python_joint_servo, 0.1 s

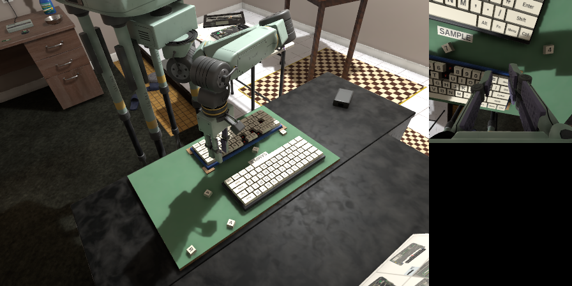R joints -28 111 76 113 65 95 -85, 574 -228 80, -1 1 -100, -6 -100 -1, 28. Torso joints 590. Base. Camera 949 -620 635, -51 51 -69, 77 63 -10
arm.servo_j([-0.488, 1.933, 1.320, 1.975, 1.132, 1.656, -1.488])
arm.gripper.move(0.028)
torso.move(0.590)
base.move(0.000, 0.000, 0.000)

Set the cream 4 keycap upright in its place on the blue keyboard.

arm.servo_j([-0.325, 1.955, 1.395, 1.823, 1.154, 1.632, -1.570])
